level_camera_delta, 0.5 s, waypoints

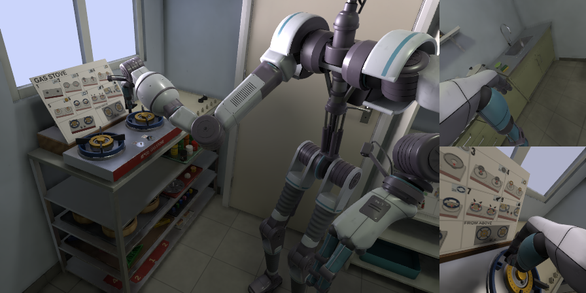R -402 579 1353, -2 100 7, -34 -8 94, 1, tips 21 46 153, 29 67 155, 5 68 154. L 267 462 377, 0 100 0, 82 0 58, 119, tips 22 14 152, 30 -130 154, 6 -130 154. Base. Camera 755, 4 50 86, 100 -7 0

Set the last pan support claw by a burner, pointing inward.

R496515495499500501499t502520493i500485494m501493497 L500501499 B500499500
